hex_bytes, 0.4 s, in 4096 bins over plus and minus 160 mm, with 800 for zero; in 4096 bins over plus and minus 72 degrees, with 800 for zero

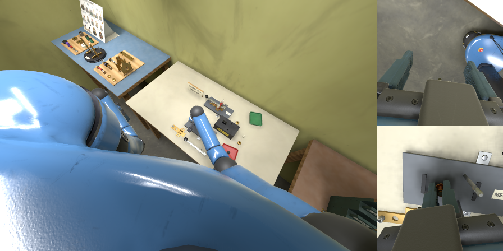R 58 811 400, 6 98 16, 94 0 -35, 13. L -451 733 412, 0 100 0, 93 0 -37, 94. Base. Camera 855, 0 90 43, 100 0 0

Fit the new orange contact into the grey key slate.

7E18058768038007F2FFF800800800800800800000800800800
